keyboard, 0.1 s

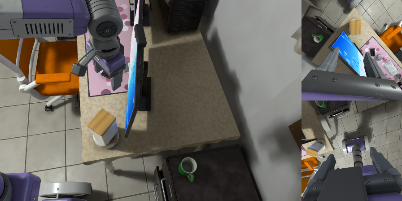R 6 520 -41, 0 100 0, 6 0 -100, 94. L -89 540 359, -6 100 3, -68 -6 73, 66. Camera 1209, 6 88 47, 100 -6 0

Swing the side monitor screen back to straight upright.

L> d9 f4 w5 q4
